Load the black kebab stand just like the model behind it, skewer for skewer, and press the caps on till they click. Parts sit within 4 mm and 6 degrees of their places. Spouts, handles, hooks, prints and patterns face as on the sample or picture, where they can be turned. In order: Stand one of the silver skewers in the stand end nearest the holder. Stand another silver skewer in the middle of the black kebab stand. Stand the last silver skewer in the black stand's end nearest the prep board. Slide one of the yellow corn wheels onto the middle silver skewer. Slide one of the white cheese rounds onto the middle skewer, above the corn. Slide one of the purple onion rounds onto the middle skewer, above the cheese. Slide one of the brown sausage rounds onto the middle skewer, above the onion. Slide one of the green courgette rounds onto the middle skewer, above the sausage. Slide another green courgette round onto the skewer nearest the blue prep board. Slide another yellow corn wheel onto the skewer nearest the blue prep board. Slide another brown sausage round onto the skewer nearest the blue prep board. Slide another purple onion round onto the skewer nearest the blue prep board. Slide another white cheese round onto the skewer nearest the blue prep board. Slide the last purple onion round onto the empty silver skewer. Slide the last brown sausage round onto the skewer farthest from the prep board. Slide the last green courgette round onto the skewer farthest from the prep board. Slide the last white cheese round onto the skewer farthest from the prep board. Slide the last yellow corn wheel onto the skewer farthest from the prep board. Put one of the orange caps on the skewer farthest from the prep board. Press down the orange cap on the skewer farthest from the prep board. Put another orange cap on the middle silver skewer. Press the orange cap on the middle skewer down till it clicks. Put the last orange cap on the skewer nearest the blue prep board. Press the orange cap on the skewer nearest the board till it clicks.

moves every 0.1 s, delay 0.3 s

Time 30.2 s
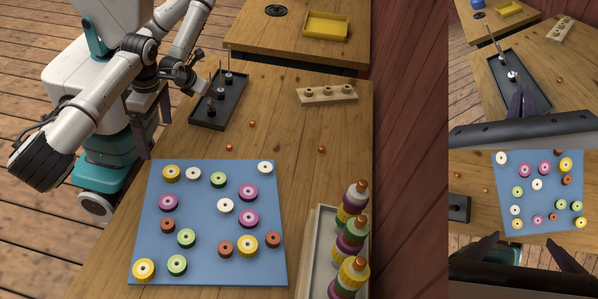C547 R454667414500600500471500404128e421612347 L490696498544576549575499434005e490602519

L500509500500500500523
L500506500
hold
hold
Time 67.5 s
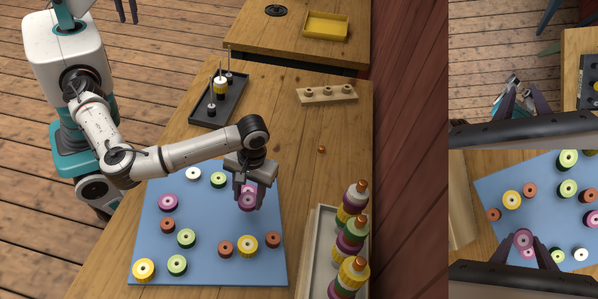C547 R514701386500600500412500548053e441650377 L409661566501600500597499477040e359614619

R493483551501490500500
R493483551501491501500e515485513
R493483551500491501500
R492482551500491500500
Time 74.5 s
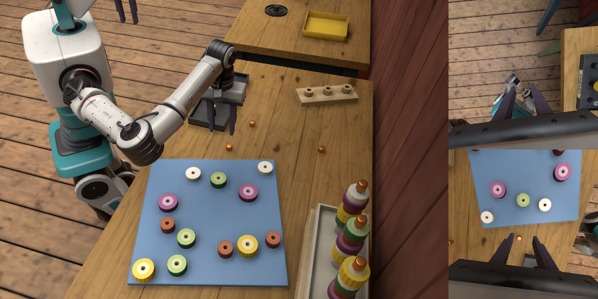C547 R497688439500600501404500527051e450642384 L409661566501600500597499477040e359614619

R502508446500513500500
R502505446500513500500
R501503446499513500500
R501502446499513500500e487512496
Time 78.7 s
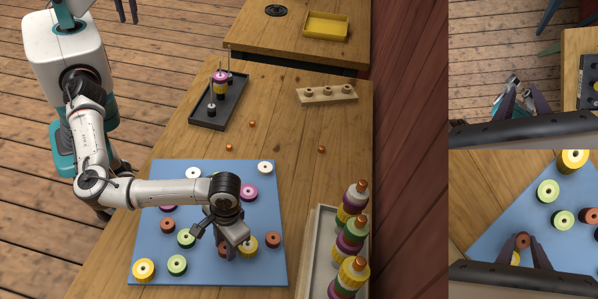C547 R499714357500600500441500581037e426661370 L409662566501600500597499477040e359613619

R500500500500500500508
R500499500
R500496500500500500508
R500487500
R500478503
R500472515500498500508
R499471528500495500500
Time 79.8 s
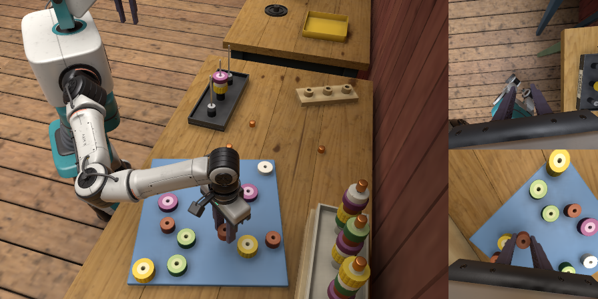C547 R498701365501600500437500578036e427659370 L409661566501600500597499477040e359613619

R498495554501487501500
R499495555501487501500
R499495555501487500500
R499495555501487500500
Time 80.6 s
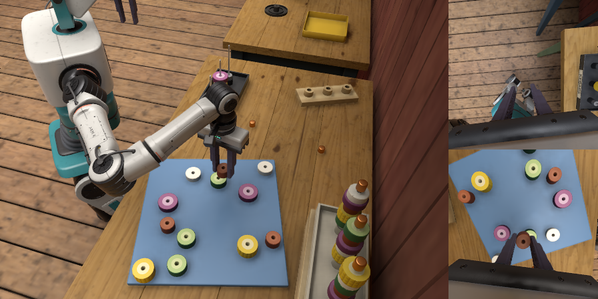C547 R497695412500600499412501548036e436653374 L409661566501600500597499477040e359613619

R498481551501489500500e524474522
R499478550501488500500
R499478549501488500500
R499477549501489500500
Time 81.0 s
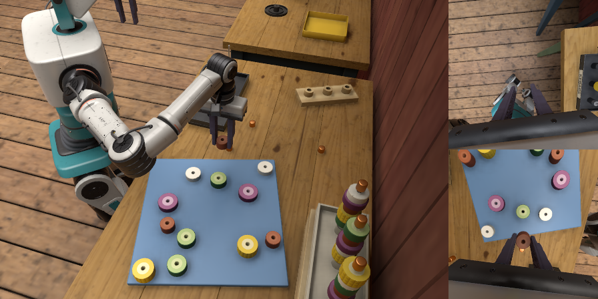C547 R497690435500600499405500531036e447645381 L409662566501600500597499477040e359614619

R499476549501489500500
R499476549500488500500
R499478549500488500500e516476538
R499479549501488500500
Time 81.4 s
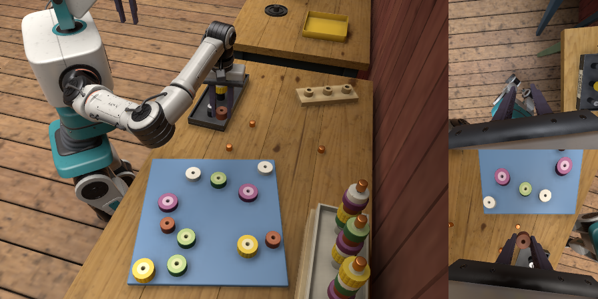C547 R497679456500600500401500514036e458634393 L409661566501600500597499477040e359614619

R499480550501488499500
R499483551501488499500
R499486552500488500500
R499488552500488500500
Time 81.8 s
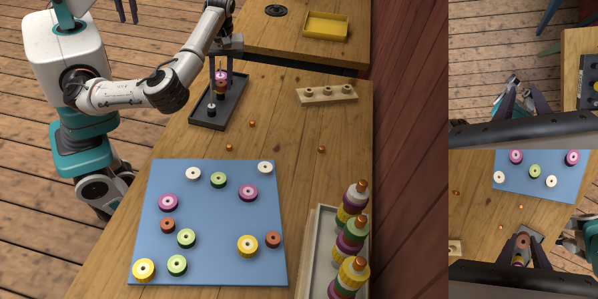C547 R496670478500600500400500496036e465624410 L409661566501600500597499477040e359614619

R499491552501487500500e502489548
R499494550501487499500
R499499542501490499500
R500505531501494499500
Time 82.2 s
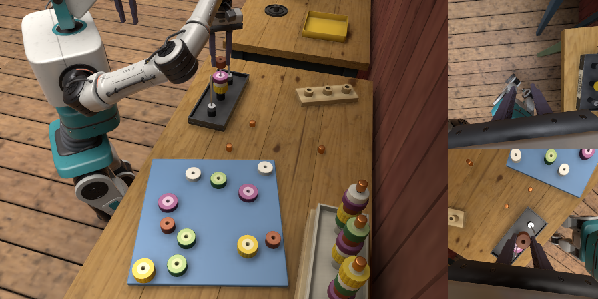C547 R496664501499600499403499477036e470618432 L409662566501600500597499477040e359614619

R500509517
R500509506
R500507500500500500500
R501504499
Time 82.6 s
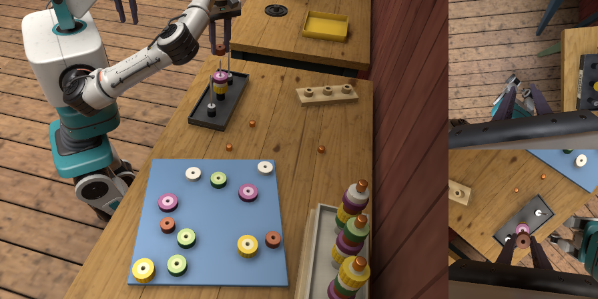C547 R495664517500600500407500464036e470616449 L409662566501600500597499477040e359614619

hold
hold
hold
R499508500
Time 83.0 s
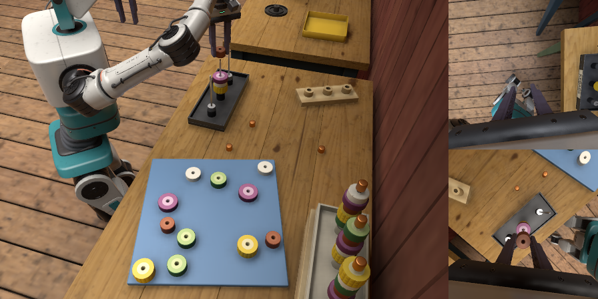C547 R496667518500600500407500464036e470618450 L409661566501600500597499477040e359614619

R499516500
R500523499
R500526500
R500532500
R500536500
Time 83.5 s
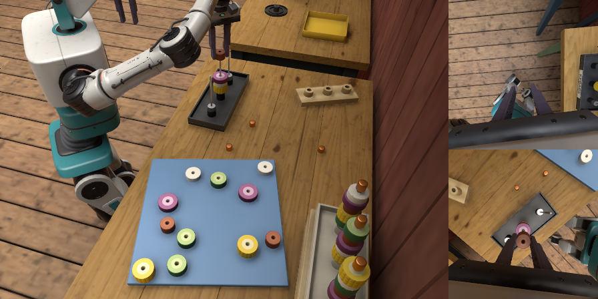C547 R495670518500600500407500464036e471619449 L409662566501600500597499477040e359614619

R500531500
R500522500
R500512500
R500505500
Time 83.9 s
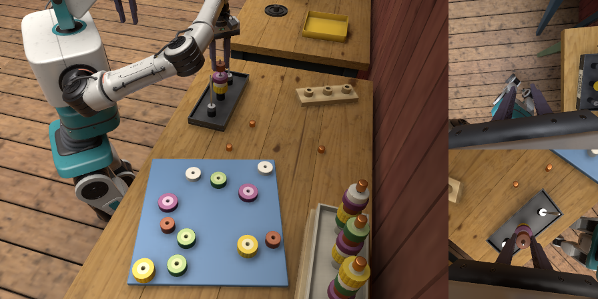C547 R495683518500600500407500464036e474625447 L409661566501600500597499477040e359614619

hold
hold
R500502499500500501512
R500501499500500501516
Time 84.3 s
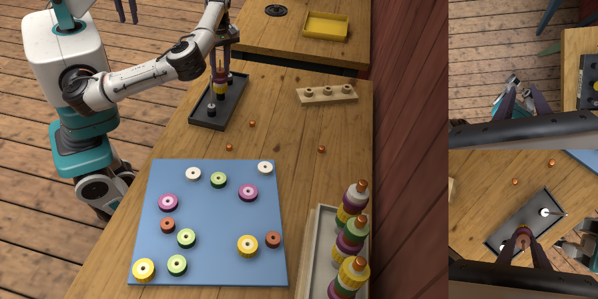C547 R495688518500600500407500464036e475627446 L409661566501600500597499477040e359614619

hold
R500501500
hold
R500497500
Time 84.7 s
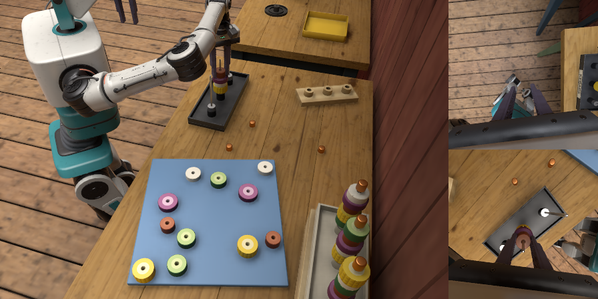C547 R495688518500600500407500464037e475627446 L409662566501600500597499477040e359614619

R500488500
R500477500
R499464499e492481503
R499456494500501499508
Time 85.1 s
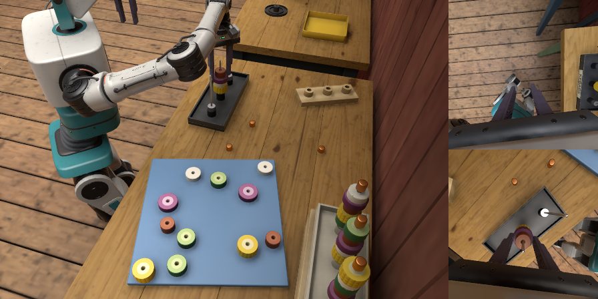C547 R495687518500600500407500464052e475627446 L409661566501600500597499477040e359614619

R497463478500503499500
R494477462500505500500
R493490451500506501500
R492498448500507501500
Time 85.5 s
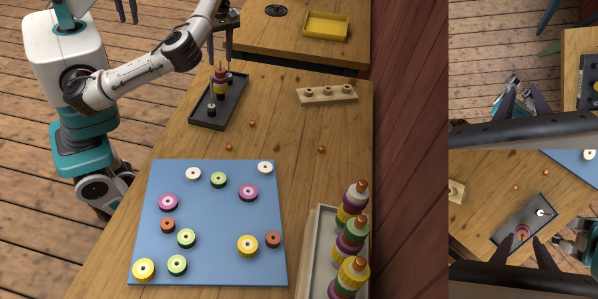C547 R495672516500600500406501465052e472620446 L409662566501600500597499477040e359614619

R492501447499507500500
R492503448499507500500
R492509449499507501500
R492515449499506501500e485515455
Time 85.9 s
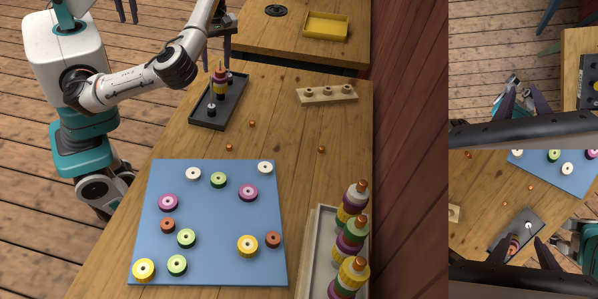C547 R492668494500600501403501475060e470619428 L409661566501600500597499477040e359614619

R493521452499506501500
R493525454500506500500
R493529455500506500500
R493529456499506501500
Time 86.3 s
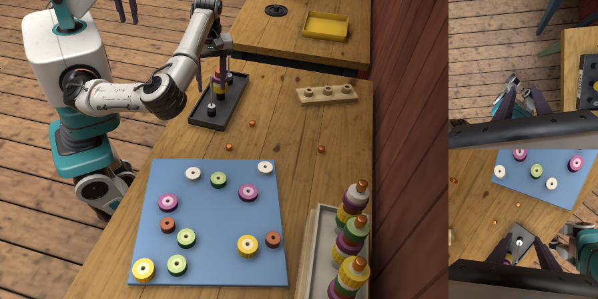C547 R488672472500600500401501484060e464625407 L409661566501600500597499477040e359614619

R493528456499506501500
R493526455499506500500
R493522453499505500500
R492518451500506501500
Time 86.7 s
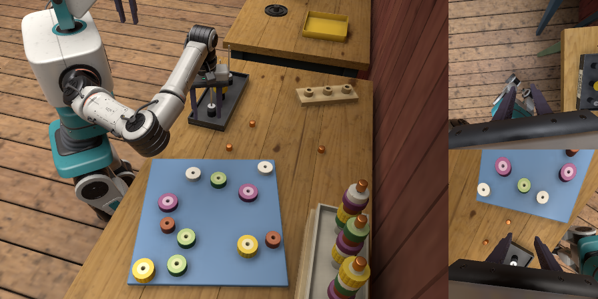C547 R485685453500600500400500493060e455637389 L409661566501600500597499477040e359614619

R492512449500507501500
R492508448499507500500
R492505448499507500500e467526487
R492503448499507500500e467520489
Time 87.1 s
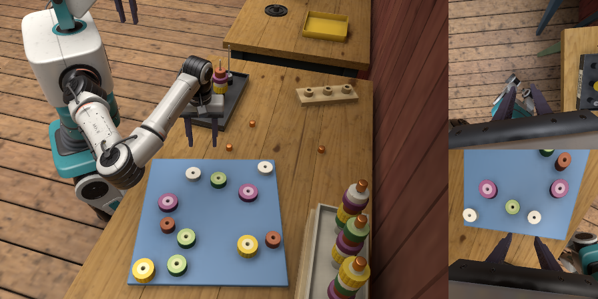C547 R481694432500600501400500503060e440650376 L409662566501600500597499477040e359614619

R493502448499507500500e466509490
R492501447499507500500e467501492
R492501447499507500500e469500494
R492502447499507500500e469496495
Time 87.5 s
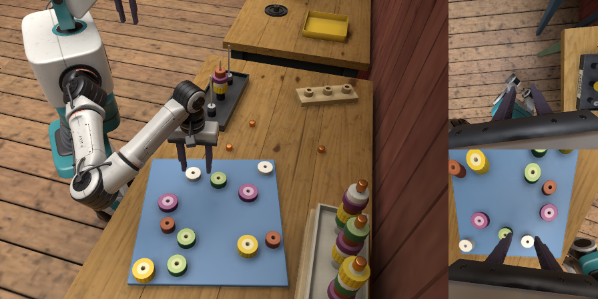C547 R478696409500600501401500513060e424661369 L409661566501600500597499477040e359614619

R492503448499507500500e471488496
R492502448499507500500e473482497
R492502448499507500500e475477498 Le500499499
R492503447499507500500e479474500 Le500501499
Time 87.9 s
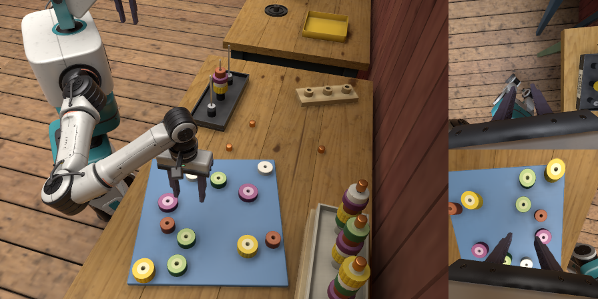C547 R474697386500600501403500524060e410661366 L409661566501600500597499477040e359614619

R493504448499508500500e485473501
R493505451499509499500e490474502
R494509460499506499500e493484502
R496513471
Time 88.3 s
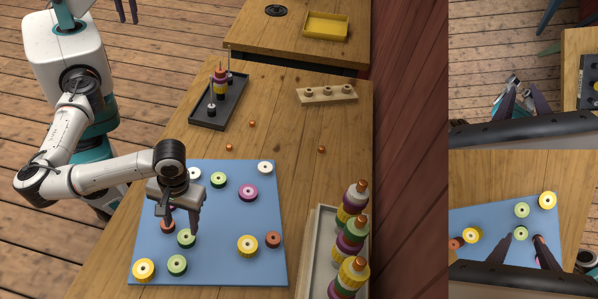C547 R470698362499600500406499534060e399651366 L409662566501600500597499477040e359614619

R499513484
R500511494
R500507500
R500504501
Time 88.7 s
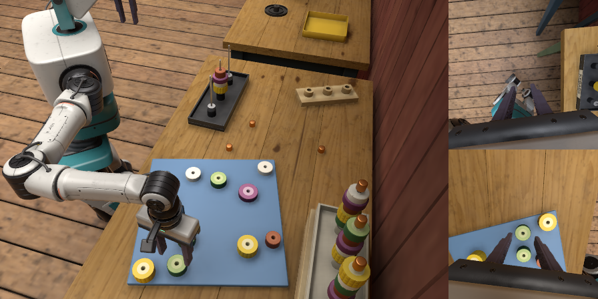C547 R468702347500600500409500541060e396644366 L409661566501600500597499477040e359614619

hold
hold
hold
R500509501
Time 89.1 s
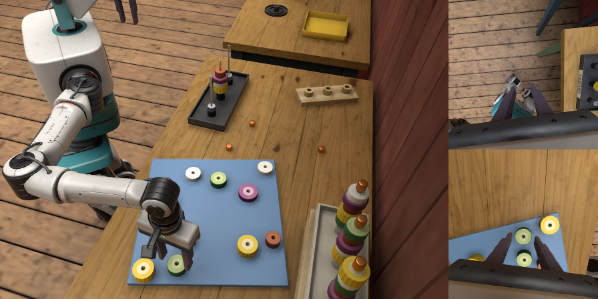C547 R468705346500600500409500541060e396645366 L409661566501600500597499477040e359614619

R500518502
R500520501
R500517500
R500510500
hold
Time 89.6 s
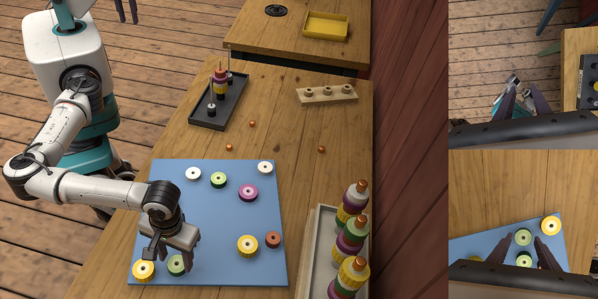C547 R468709347500600500409500541060e395645366 L409662566501600500597499477040e359614619

hold
R500500500500500500497
hold
hold
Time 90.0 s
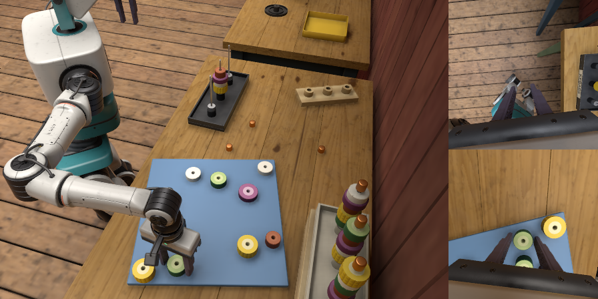C547 R468714347500600500409500541060e395646366 L409662566501600500597499477040e359614619

hold
R500500500500500500497
hold
R500500500500500500497
hold
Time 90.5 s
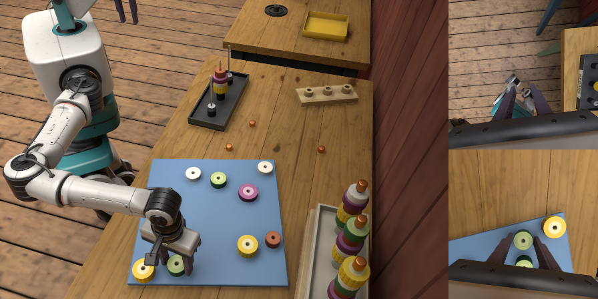C547 R468714347500600500409500541054e395646366 L409661566501600500597499477040e359614619

R500500500500500500497
hold
R500500500500500500497
hold
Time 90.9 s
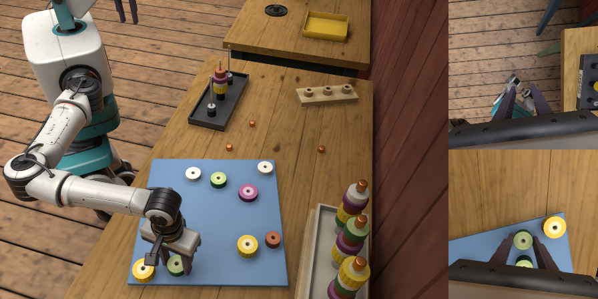C547 R468714347500600500409500541048e395646366 L409661566501600500597499477040e359614619

R500500500500500500497
hold
R500500500500500500497
hold
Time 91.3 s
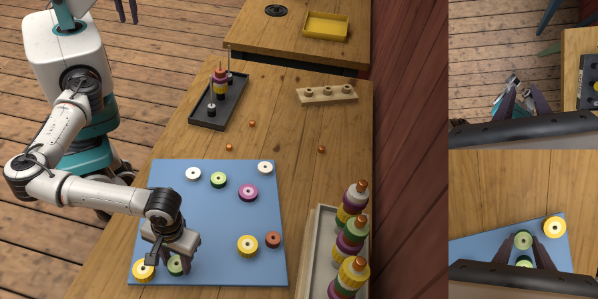C547 R468714347500600500409500541045e395646366 L409661566501600500597499477040e359614619

R500500500500500500497
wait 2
R500499500500500500497
R500497500
R500488501
R500478503
R502472516500499500500e501498500
R505471531500497500500e501499500
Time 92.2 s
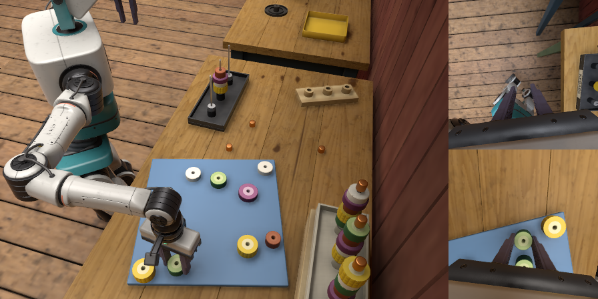C547 R468713347500600500409500541044e395646366 L409661566501600500597499477040e359614619

R508479543500494500500e504498500
R508490550501493501500e506499500
R508495553501493500500e509503499
R508497554501493500500
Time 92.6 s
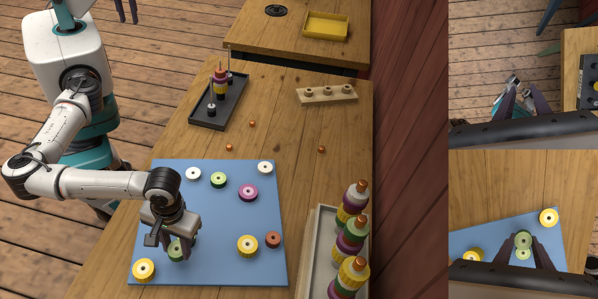C547 R469702354500600499408501539044e395645366 L409661566501600500597499477040e359614619

R509497553501493500500
R509497553501493501500
R509496554501492500500
R508497554500493500500
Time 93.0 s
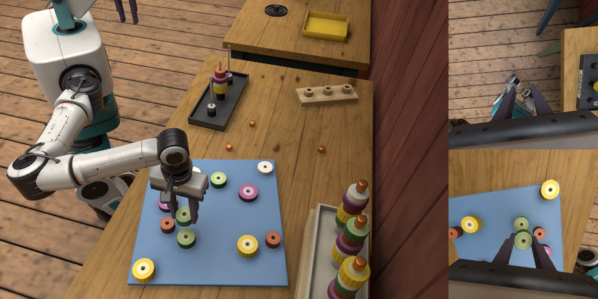C547 R473699376500600500404501529044e399645366 L409661566501600500597499477040e359613619

R508497553500493500500
R509497553501493500500
R508496553501493500500
R508496553501493500500
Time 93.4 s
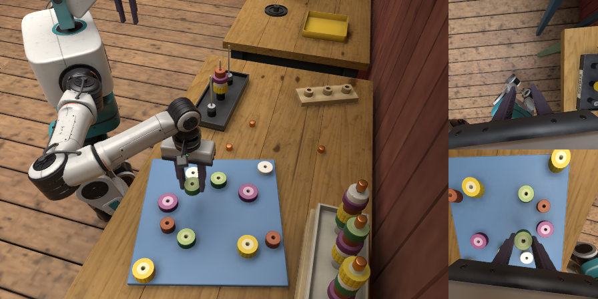C547 R476697397500600499402500519044e411645367 L409662566501600500597499477040e359613619

R508493553501492500500
R509490552501492500500
R509485551501493500500
R508481549500494500500e549504536 Le500501500
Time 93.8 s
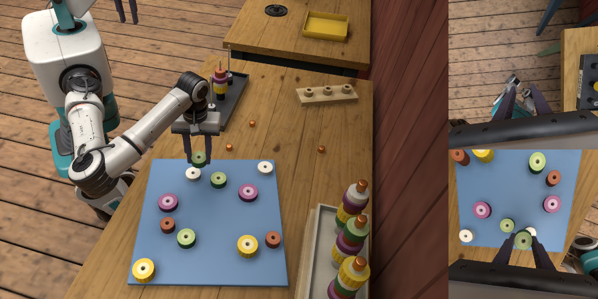C547 R480696423500600499400500507044e430649371 L409661566501600500597499477040e359613619

R507476548500494500500e541489537 Le500501500
R507472546500495500500e534476537
R507470544501495500500e527472535
R507470544501494500500e523471537
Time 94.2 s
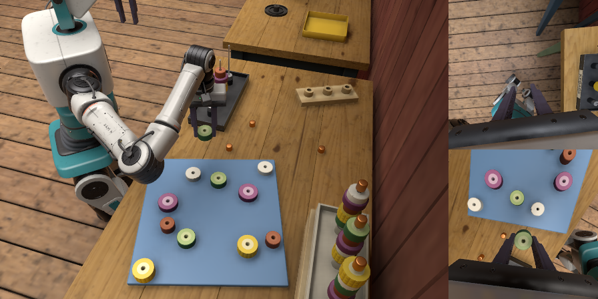C547 R484689445500600500400500497044e453654385 L409662566501600500597499477040e359614619

R507471545501494500500e520472539
R507474546500494500500e515469540
R507478548500493500500e509464539
R508481549501493499500e504463540
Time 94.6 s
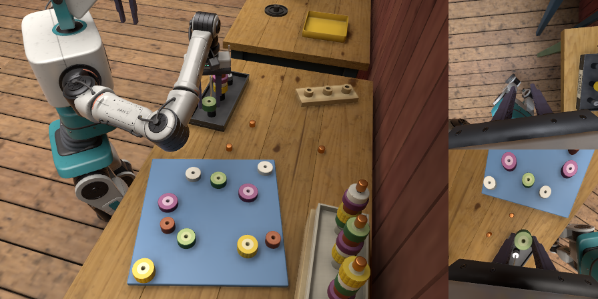C547 R487677465500600500401500488044e466642401 L409661566501600500597499477040e359614619

R508485551501493499500e500465542
R508489552501493499500e498469545
R509491553501493499500e499479548
R509495551501492500500e500490550
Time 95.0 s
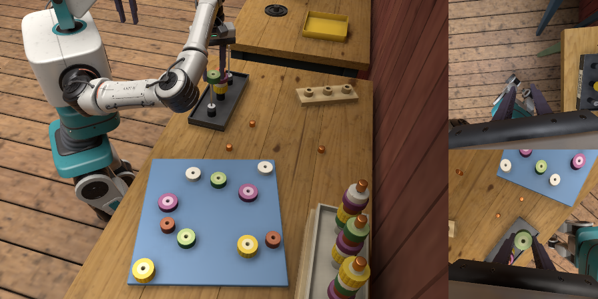C547 R490666486499600499402499478044e471627419 L409661566501600500597499477040e359613619

R507502543501494500500
R505507533501496499500
R503509519
R502509507
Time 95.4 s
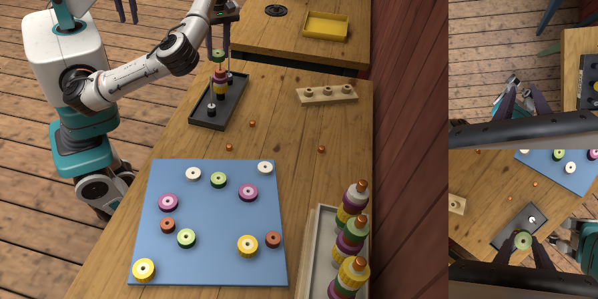C547 R494662508500600499405499468044e470617441 L409662566501600500597499477040e359614619

R501506501
hold
hold
R500501500
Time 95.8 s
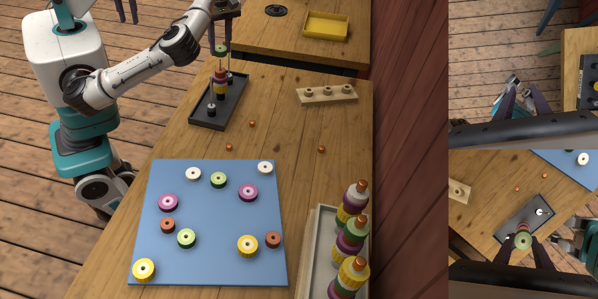C547 R496666518500600500406500465044e471618450 L409661566501600500597499477040e359614619

R500502499
R500502499
R500501500
hold
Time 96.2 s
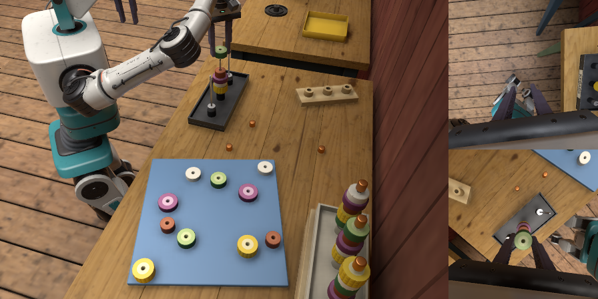C547 R496666518500600500406500465044e471619450 L409661566501600500597499477040e359614619

hold
R500506501
R499513501
R499517501
R500518500
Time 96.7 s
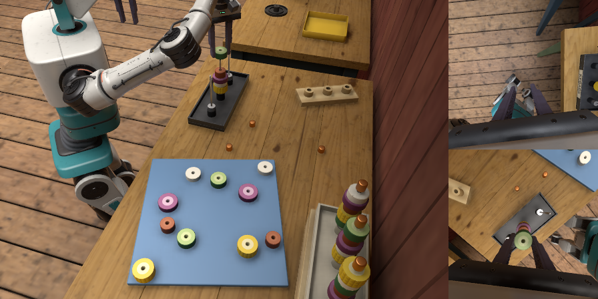C547 R496667518500600500406500465044e471619449 L409662566501600500597499477040e359614619

R500521500
R500526499
R500524500
R500517500
